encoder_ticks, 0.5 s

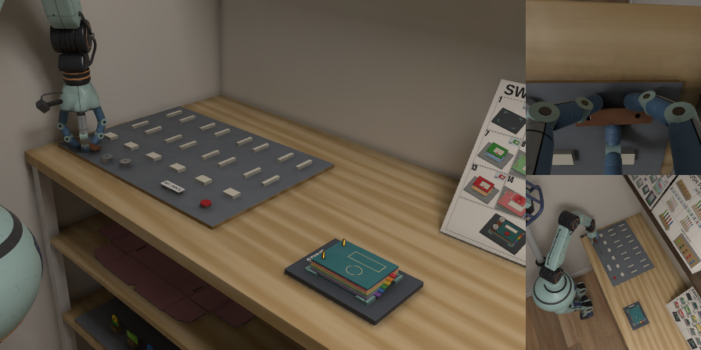R joints -39 38 108 -10 28 -15, 353 304 23, 0 1 -100, 47 88 1, 29, tips 0 -22 146, 20 10 146, -20 12 146. Torso joints 272. Base. Camera -264 -878 580, 64 62 -44, 70 -71 2
1610,2476,3273,1930,2370,1879,29,0,-22,146,20,10,146,-20,12,146,272,0,0,2048

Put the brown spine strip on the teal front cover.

1610,2459,3270,1945,2398,1864,14,0,-21,146,18,11,146,-17,9,145,272,0,0,2048
